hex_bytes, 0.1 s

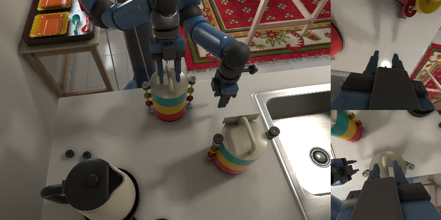R 0 517 424, 5 93 -37, -99 0 -13, 40. L 186 667 441, 0 100 0, -13 0 99, 40. Base. Camera 724, -2 86 51, 100 3 0

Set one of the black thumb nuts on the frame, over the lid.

89183179C8107F97CB92E8A57847A582980476692D800800800
